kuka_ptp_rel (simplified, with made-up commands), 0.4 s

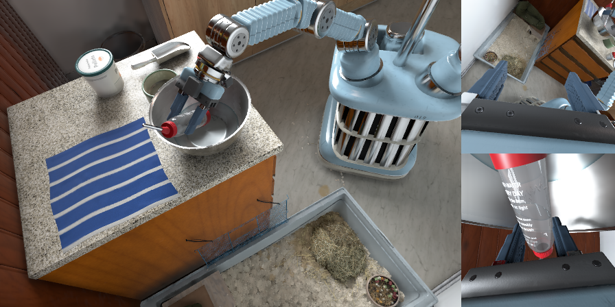R joints 16 37 -16 31 -9 53 -15, 689 -600 864, 66 -39 -64, 34 92 -20, 44. L joints 33 -26 6 101 40 82 130, 357 276 956, 57 -61 -56, -47 -79 39, 94. Torso joints 248. Camera 1038 -316 1402, -47 -23 -85, -29 95 -10

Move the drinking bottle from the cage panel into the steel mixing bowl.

R: PTP_REL {A1 -0.19, A2 -0.92, A3 -0.19, A4 3.37, A5 -0.24, A6 -2.43, A7 0.31}
R: GRIP(35.0)
